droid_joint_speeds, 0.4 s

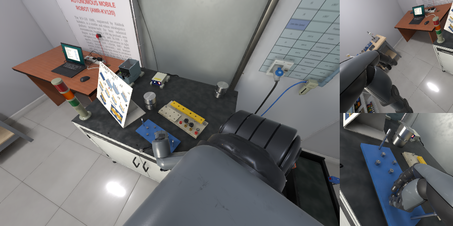R joints -16 39 -41 114 -22 -78 99, 377 -266 50, 2 -1 -100, 70 -72 3, 11, tips 17 33 124, 25 61 124, 6 60 125, -14 43 56. L joints -1 93 49 120 98 -98 32, 429 392 634, 0 0 -100, -100 0 0, 96, tips 17 13 122, 29 -106 123, 6 -107 125, -18 -107 121. Torso joints 887. Base. Head -47 51. Camera 102 -55 756, 43 -46 -78, -73 -68 0

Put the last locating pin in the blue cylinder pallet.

[0.10, 0.21, 0.28, 0.04, 0.38, 0.11, -0.22, 0.65, 0.000, -0.027, -0.002, 0.002, 0.019, 0.000, 0.000, 0.029, -0.003, 0.000, -0.008, 0.023, 0.00, 0.02, -0.01, -0.01, 0.01, 0.01, 0.00, 0.00, 0.000, 0.000, 0.000, 0.000, 0.000, 0.000, 0.000, 0.000, 0.000, 0.000, 0.000, 0.000, -0.001, 0.000, 0.000, 0.000, 0.00, 0.00]
